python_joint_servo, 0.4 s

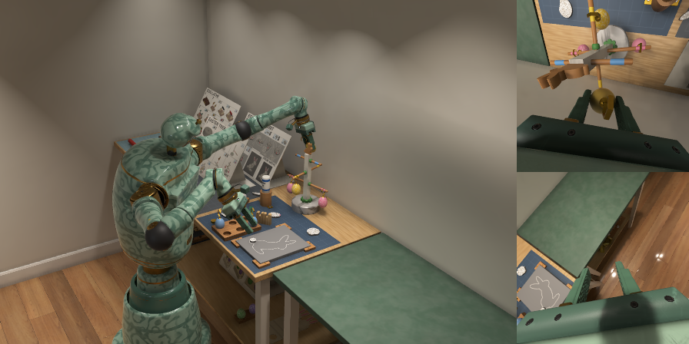R joints 116 63 -76 132 115 -113 105, 486 -254 315, 60 -1 -80, -2 -100 0, 46. L joints 101 64 -57 63 121 -125 79, 574 554 293, 32 -4 -95, -59 77 -23, 42. Torso joints 248. Base. Camera 914 -1970 1368, -21 88 -43, 97 23 0
right.servo_j([2.027, 1.099, -1.324, 2.298, 2.009, -1.972, 1.839])
right.gripper.move(0.046)
left.servo_j([1.765, 1.109, -0.988, 1.095, 2.112, -2.182, 1.377])
left.gripper.move(0.042)
torso.move(0.248)
base.move(0.000, 0.000, 0.000)

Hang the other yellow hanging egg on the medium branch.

left.servo_j([1.800, 1.105, -1.041, 1.045, 2.208, -2.230, 1.660])
left.gripper.move(0.040)
